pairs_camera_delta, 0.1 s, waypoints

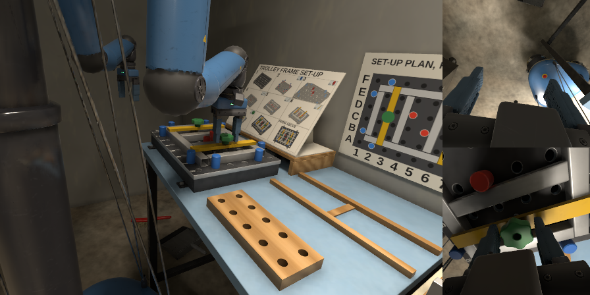R 14 -31 738, -9 93 34, 92 -5 40, 52. L -426 -234 1109, -9 94 34, 81 27 -52, 94. Base. Camera 331, 9 -94 -34

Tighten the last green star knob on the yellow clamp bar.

R: position x=+0 y=+0 z=+0 rotation rx=+3.7 ry=-38.9 rz=-14.2 | L: position x=+0 y=+0 z=+0 | base forward=+0 left=+0 turn_left=+0.0
